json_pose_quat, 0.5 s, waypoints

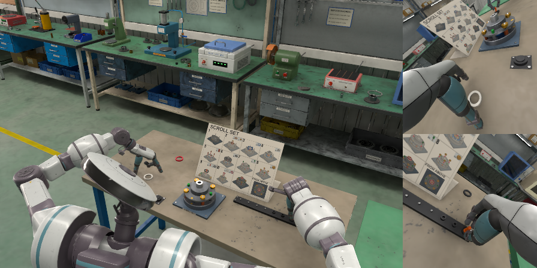R 664 -519 58, 0 0 -100, 97 -24 0, 16, tips 21 39 154, 34 76 155, 9 76 154. L 785 238 42, 0 -1 -100, -48 88 -1, 80, tips 21 10 153, 25 -127 154, 8 -54 99. Base. Camera -525 -457 1104, 83 25 -50, 29 -96 0
{"right": {"position": [0.664, -0.519, 0.058], "rotation": [0.000, -0.786, -0.618, -0.001], "gripper": 0.016, "thumb": [0.021, 0.039, 0.154], "index": [0.034, 0.076, 0.155], "middle": [0.009, 0.076, 0.154]}, "left": {"position": [0.785, 0.238, 0.042], "rotation": [0.000, -0.249, 0.969, -0.007], "gripper": 0.080, "thumb": [0.021, 0.010, 0.153], "index": [0.025, -0.127, 0.154], "middle": [0.008, -0.054, 0.099]}, "base": [0.000, 0.000, 0.000]}

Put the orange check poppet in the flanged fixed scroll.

{"right": {"gripper": 0.005, "thumb": [0.021, 0.047, 0.154], "index": [0.034, 0.071, 0.155], "middle": [0.009, 0.071, 0.154]}, "left": {"position": [0.785, 0.237, 0.042], "gripper": 0.078, "thumb": [0.021, 0.007, 0.153], "index": [0.021, -0.123, 0.154], "middle": [0.008, -0.054, 0.094]}}
